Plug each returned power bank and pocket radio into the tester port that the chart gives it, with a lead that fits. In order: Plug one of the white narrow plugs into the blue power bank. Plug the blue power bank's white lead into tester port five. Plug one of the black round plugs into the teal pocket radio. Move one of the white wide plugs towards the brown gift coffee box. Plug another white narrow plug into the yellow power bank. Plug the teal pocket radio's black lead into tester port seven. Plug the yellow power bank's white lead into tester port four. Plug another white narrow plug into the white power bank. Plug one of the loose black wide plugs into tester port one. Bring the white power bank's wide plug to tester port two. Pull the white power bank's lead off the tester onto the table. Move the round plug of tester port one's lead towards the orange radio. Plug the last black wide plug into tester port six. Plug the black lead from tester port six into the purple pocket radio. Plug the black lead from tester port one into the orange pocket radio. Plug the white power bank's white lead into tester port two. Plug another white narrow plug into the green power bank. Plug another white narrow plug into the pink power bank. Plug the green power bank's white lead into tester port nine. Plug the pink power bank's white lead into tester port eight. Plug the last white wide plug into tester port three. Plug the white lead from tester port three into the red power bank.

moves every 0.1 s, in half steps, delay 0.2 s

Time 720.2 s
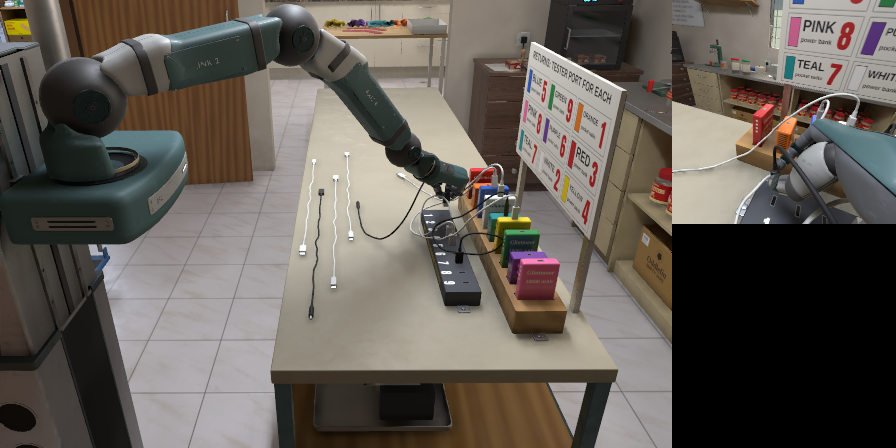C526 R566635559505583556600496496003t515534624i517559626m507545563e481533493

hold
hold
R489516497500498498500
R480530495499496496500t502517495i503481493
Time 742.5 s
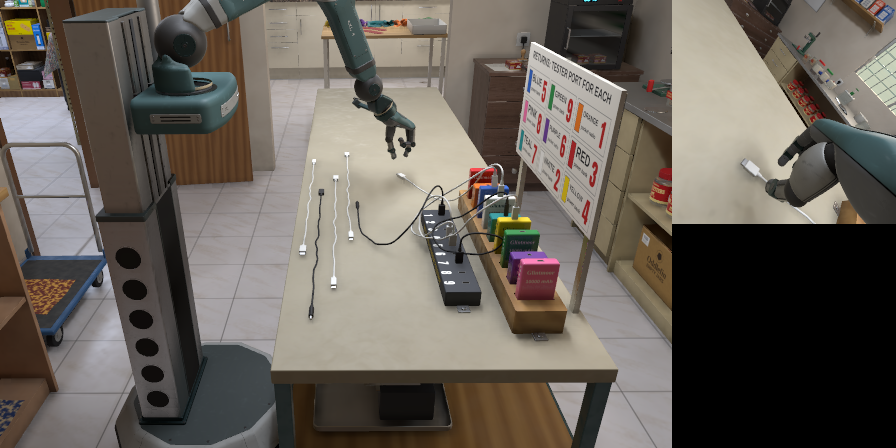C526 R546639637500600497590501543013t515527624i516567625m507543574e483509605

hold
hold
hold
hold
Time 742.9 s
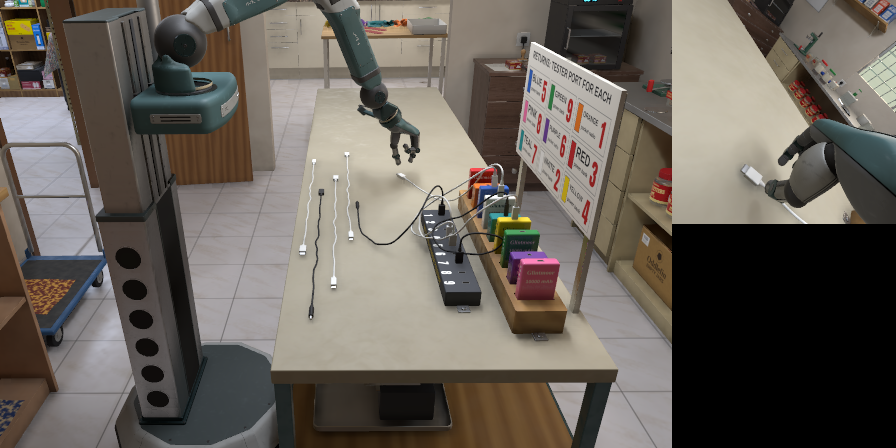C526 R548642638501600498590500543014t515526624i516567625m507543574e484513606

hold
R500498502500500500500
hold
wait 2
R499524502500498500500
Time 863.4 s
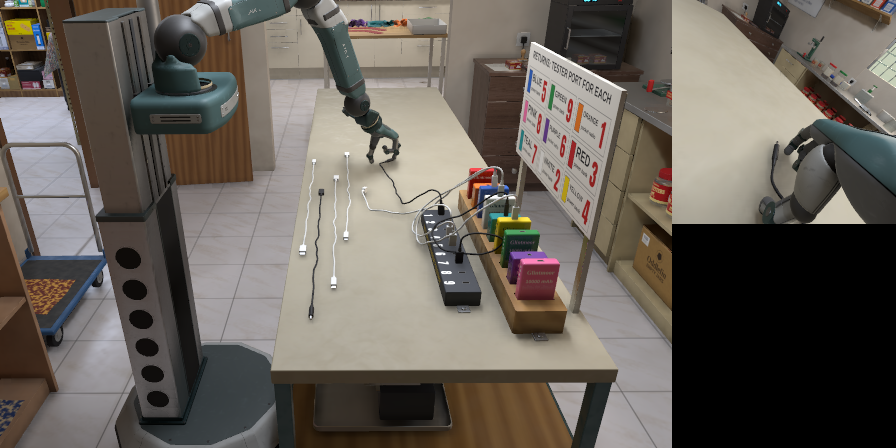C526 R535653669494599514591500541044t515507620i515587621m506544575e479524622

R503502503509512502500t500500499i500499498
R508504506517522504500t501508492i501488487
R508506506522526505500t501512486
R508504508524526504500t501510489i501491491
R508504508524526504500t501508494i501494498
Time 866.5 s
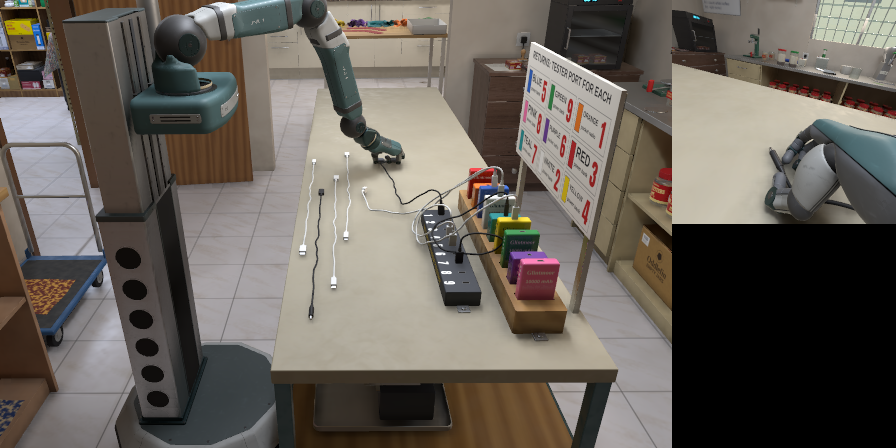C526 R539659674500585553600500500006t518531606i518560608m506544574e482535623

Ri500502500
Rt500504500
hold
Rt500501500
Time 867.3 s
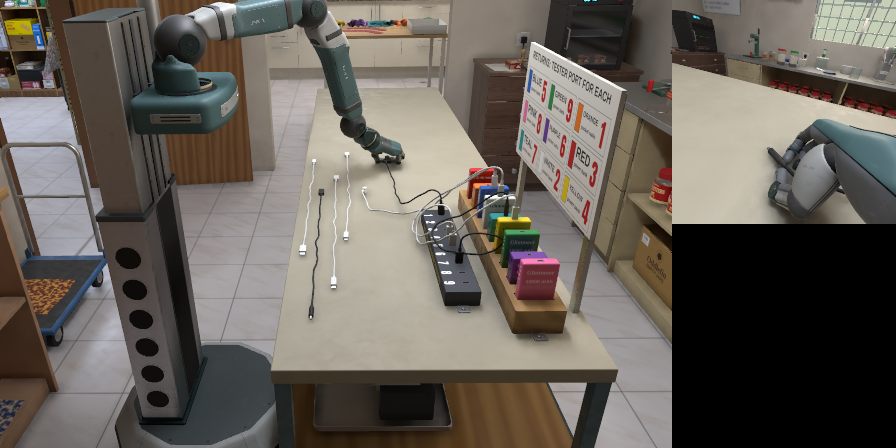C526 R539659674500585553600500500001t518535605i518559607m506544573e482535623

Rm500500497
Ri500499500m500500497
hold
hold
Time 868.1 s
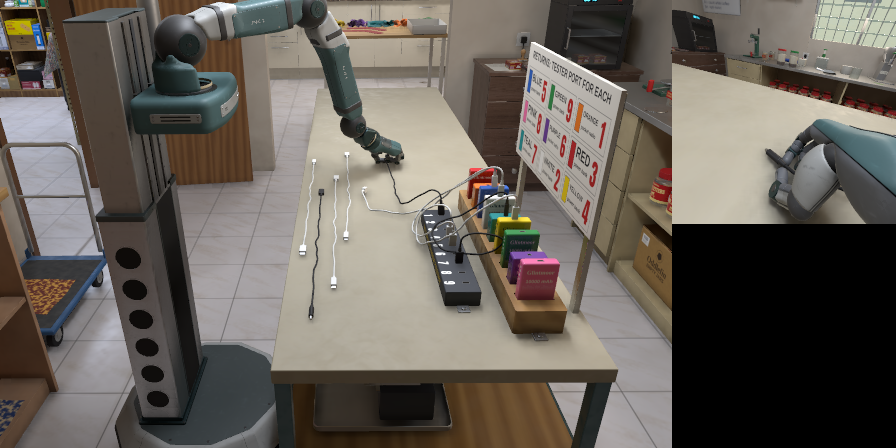C526 R539659674500585553600500500000t518536605i519557607m506544568e482535623

hold
hold
R487500507500498500500
R477498516500496500500
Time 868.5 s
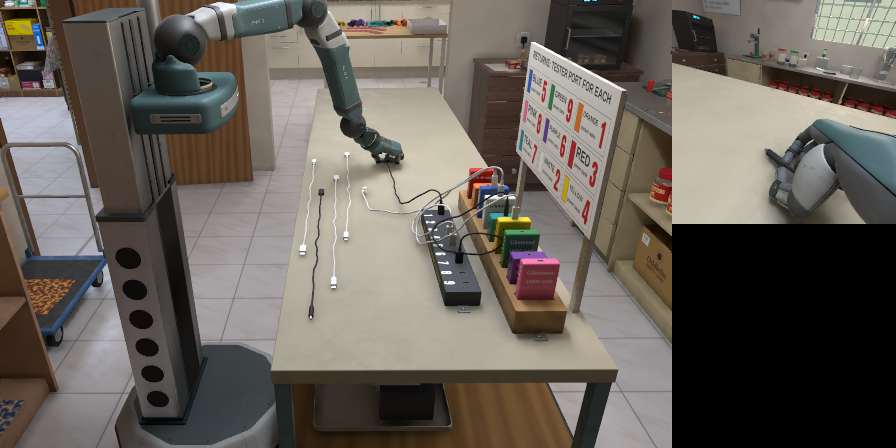C526 R539659674500585553600500500000t518537606i519557607m506544568e482535623

R474498519500494500500
R474500519500494500500m500500501
R472500519500494500500
R474498519500494500500t499503501i500496501m500500506
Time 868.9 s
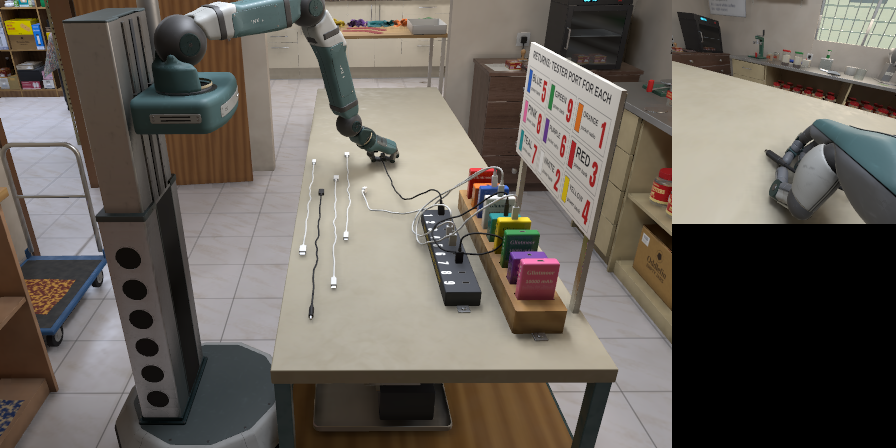C526 R534659677498585553600500504000t518537606i519557607m506544568e480534625

R479498516
R483500515500496500500t500504500i501496500
R487500514t500504500i501495499
R489500513500498500500t500504500
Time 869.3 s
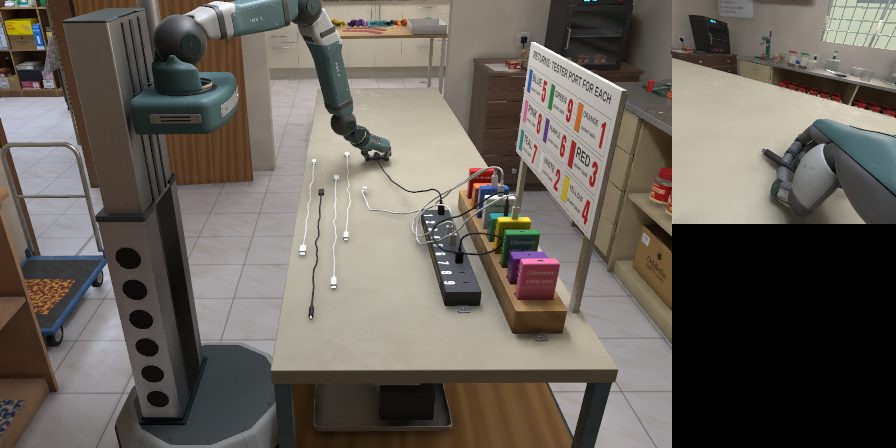C526 R529659681496585553600500507000t517540606i519554608m506543574e478534628

R491500513500498500500t500504500i500495499
R490500511500498500500t500505499
R490500511500498500500t501505499i501495498
R490502511500498500500t501502498i501497498
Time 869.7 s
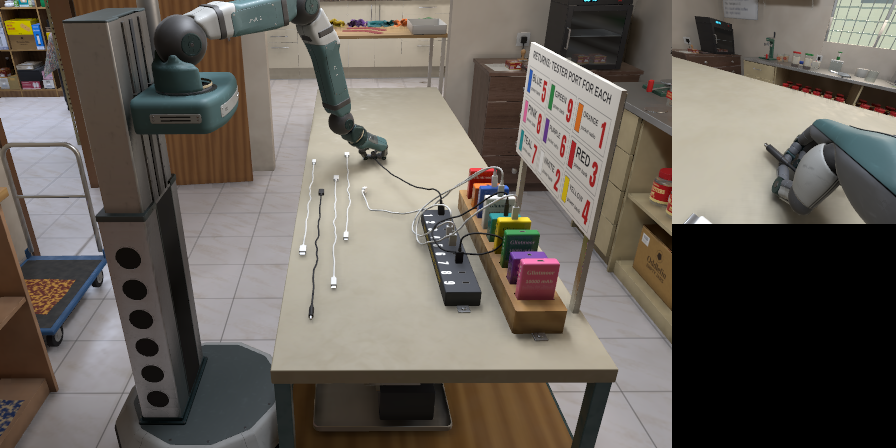C526 R527659683495585553600500509000t517542607i519552609m506544574e477534629

R494502508500498500500t501502498m500500498
Rm500500497
Ri500497498m500500497
Rm500500498
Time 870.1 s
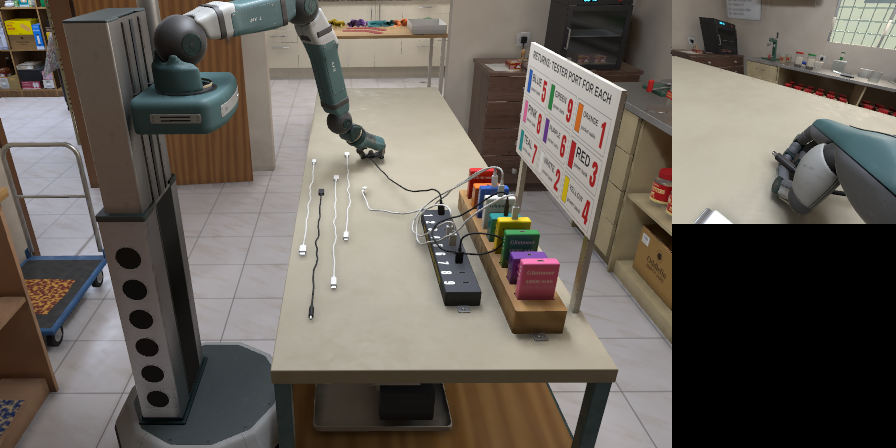C526 R525659685494585553599500511000t518541607i519552609m506544572e476534630

R500500500
hold
hold
hold
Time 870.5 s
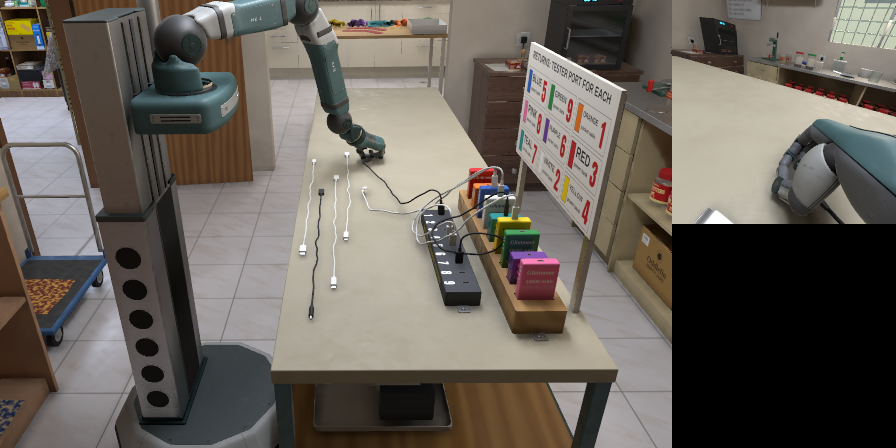C526 R525659685494585553599500511000t517541607i519552608m506544571e476534630

Ri500498499
hold
hold
Rt500502498
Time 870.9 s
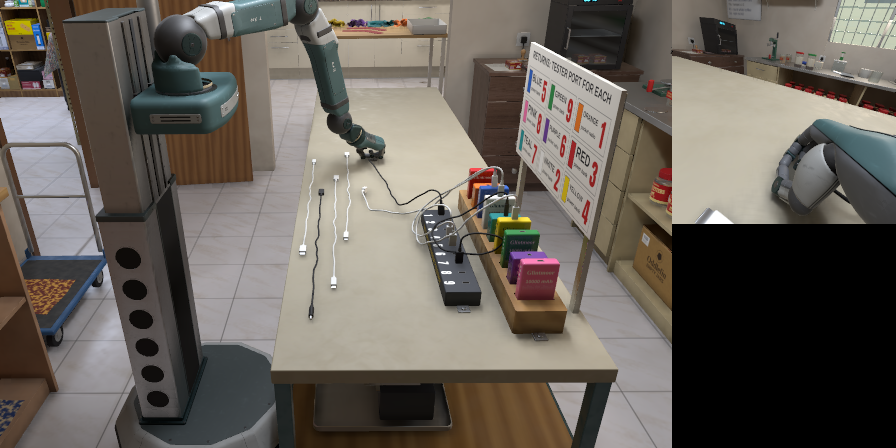C526 R525659685494585553599500511000t517541607i519552609m506544571e476534630

R500494500498498500500t500501499i500499499
R499476502494494500500t500497499i500504499m500500501
R493460506491490498500t500491501i499510500m500500502
R483452504493490498500t500488501i498513500m500500502
R474454504496494499500t500490501i499510500m500500502
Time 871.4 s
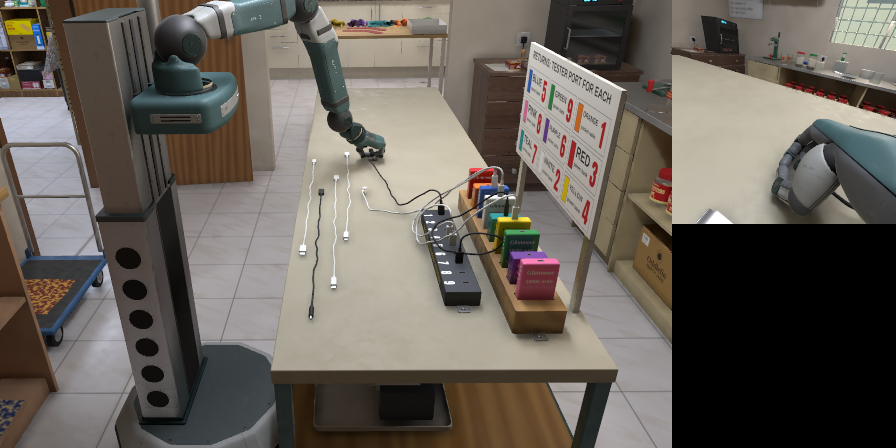C526 R525655685493586550599500513000t517539606i519555608m506544571e475529630

R474462502498496500500t500495500m500500502
R478474501t500499499i500501500
R486486501500498500500
Ri500499500
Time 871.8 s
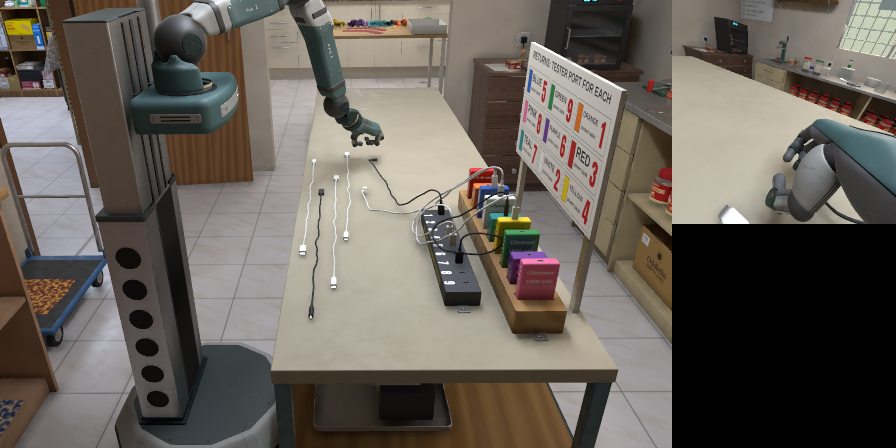C526 R520647686492588547598500518011t517529607i518566608m506544574e472520629

hold
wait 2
Rt501497505i499505508
Rt501484515i497519516
Rt502470517i498532515
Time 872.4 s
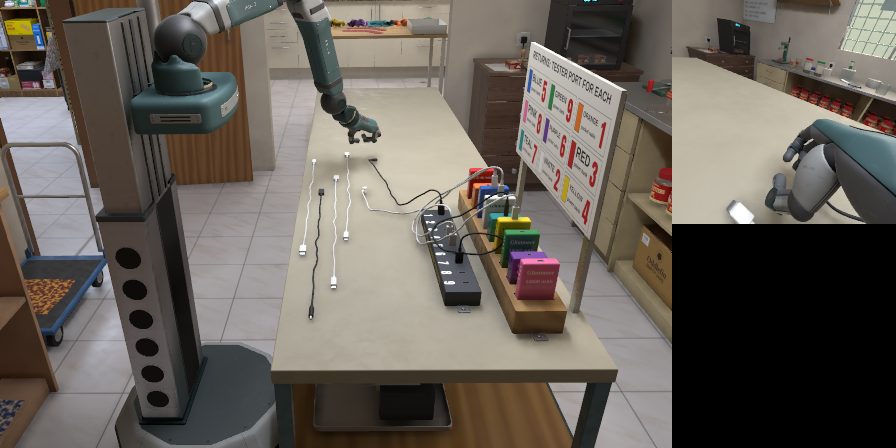C526 R519646686491588547598500519011t517529607i518566608m506544574e472520629

Rt500468511i499531506
Rt499476502
Rt497489499i501507499
Rt497494498
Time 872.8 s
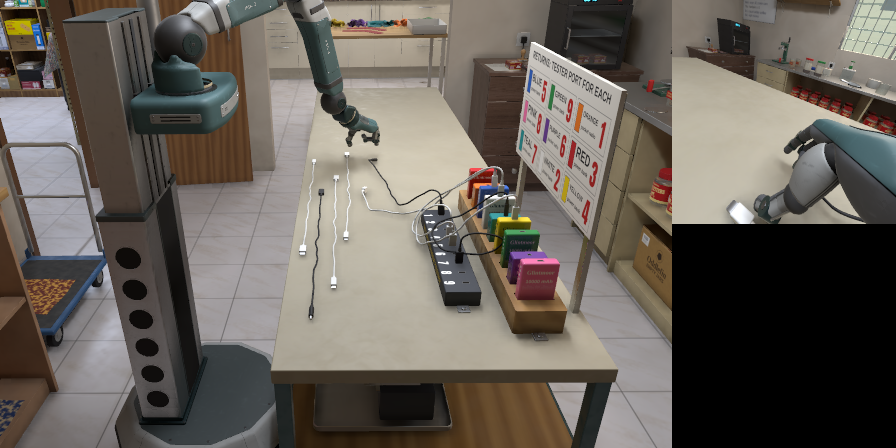C526 R519646686491588547598500519061t519496625i515602625m506544574e472520630

Rt498497499i500501500
hold
Rt499503501i499497501
R493486481498500500500t500517501i500489501
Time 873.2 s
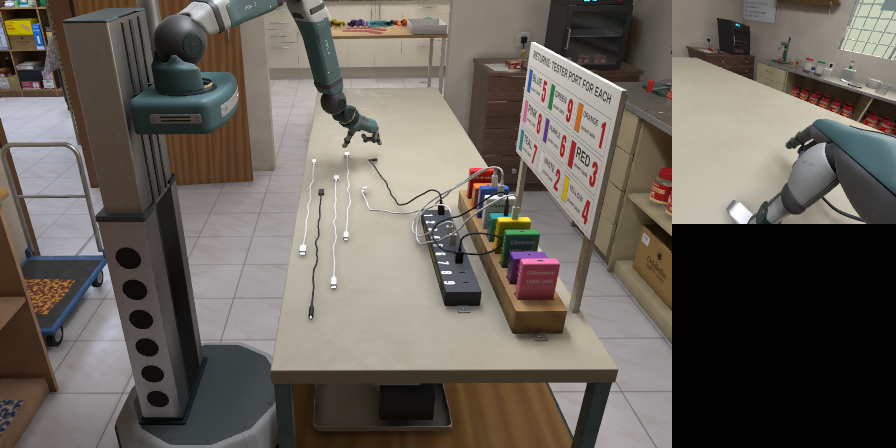C526 R519646686491588547598500519071t516488623i515605624m506544574e472520629

R482470453496500499500t500516501i500485501
R471466425493500498500t500512500i500488500
R462474406491502498500t500511500i500488500
R458484397491504498500t500514500i500487500
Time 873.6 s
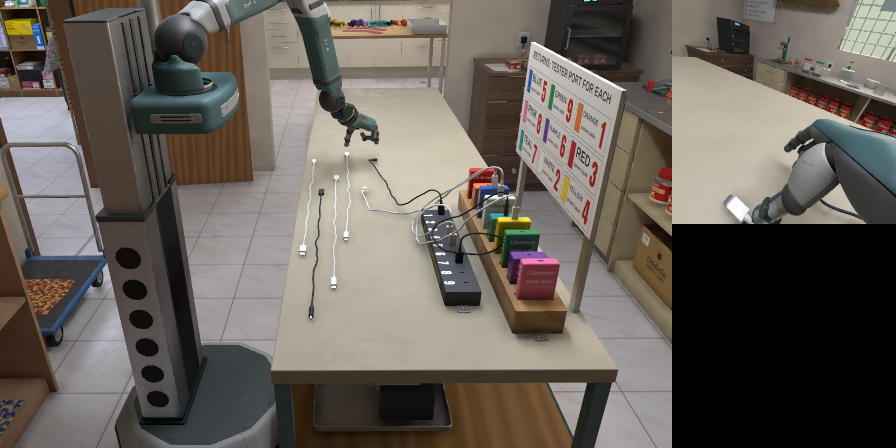C526 R517642679492589545598499518049t516503624i515591625m506544574e471512626

R457492393492504500500t500513500i500488500
R457496393490504500500t500510500i500488500
R457496393492506500500t500509500i500489500
R457496393491508498500t500508500i500495500
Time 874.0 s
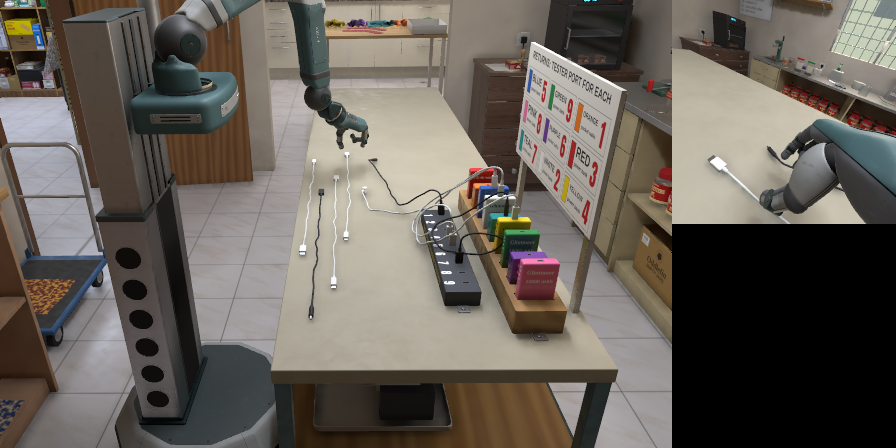C526 R508638657494591540599499516027t515517625i515576625m506544574e472504618

R457498393492508500500t500503500i500496500
R459498393490510500500t500499500
R459498393490512500500t500501499i500496499m500500498
R467500399492514500500t500502500i500499500m499500500
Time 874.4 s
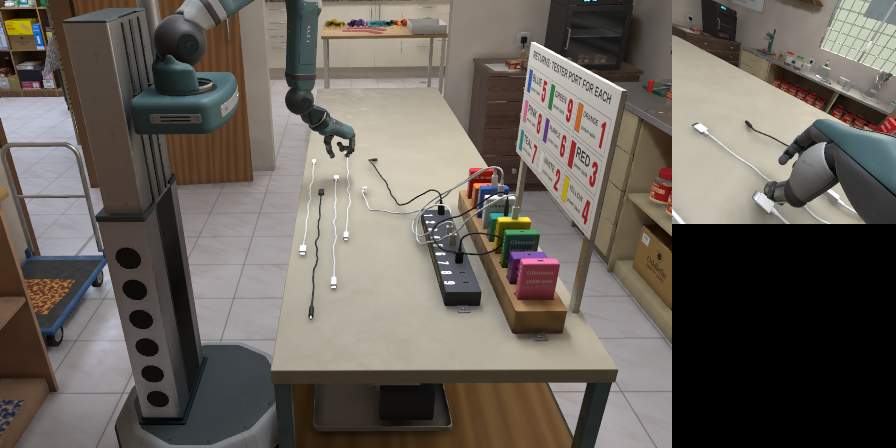C526 R498638634497594535599499510016t515525625i515568626m506544574e475501609

R482504410494516500500m500500501
R494512425494516501500m500500501
R500516442496514501500
R503512464498510500500
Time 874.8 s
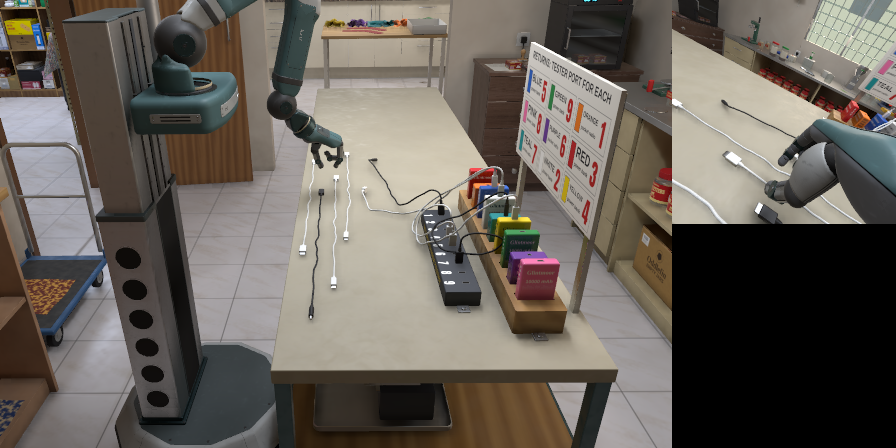C526 R492638613501595530600500499014t515526625i515567626m506543574e481503599

hold
hold
R500500498
hold
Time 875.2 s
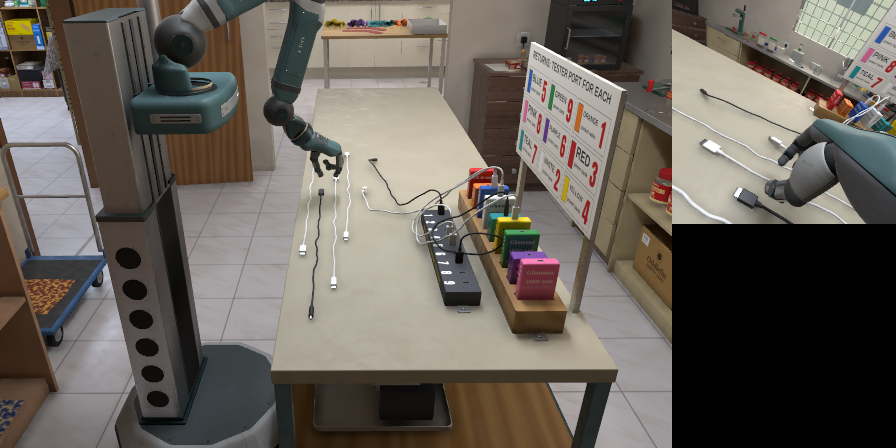C526 R493640607502596529600500494014t515526625i515567626m506544574e483505596

R497514503500498500500
R490534509500496500500
R484546512500496500500
R484548512500496500500
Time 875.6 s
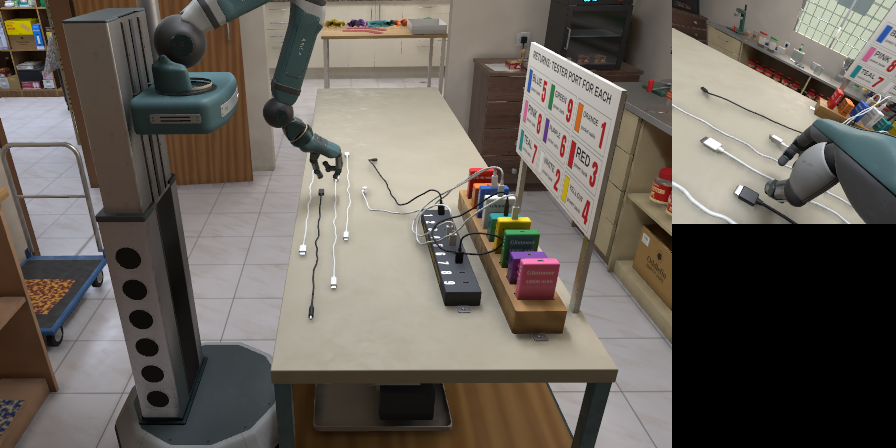C526 R492643608501596529600500495014t515526625i515567626m506544574e485509598

R486542510500496500500
R488532509500496500500
R491524506
R493516506500498500500
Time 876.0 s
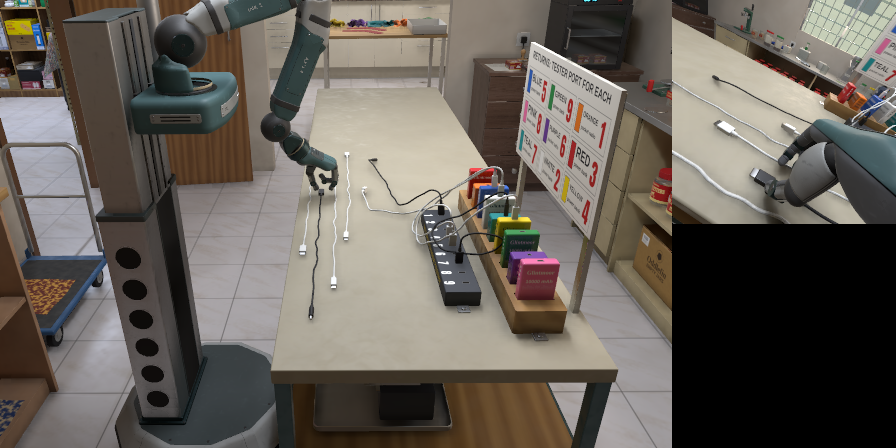C526 R489652610500596529600500498014t515526625i515567626m506544574e488520602

R495510503
hold
hold
Rt500502500i500497500
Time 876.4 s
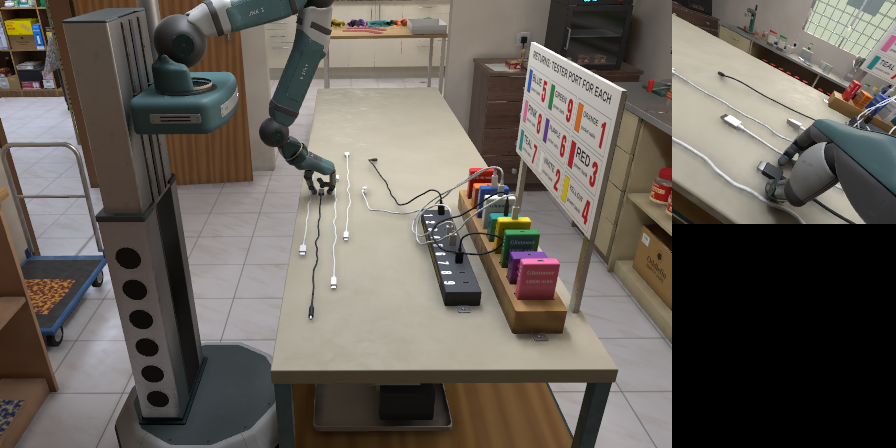C526 R488654611500596529600500499013t515527624i515567626m506544574e489523603

Rt500504500i500494500
Rt500505500
Rt500505500i500493500
R500504500500500500500t500505500i501493500
Rt500505500i501492500
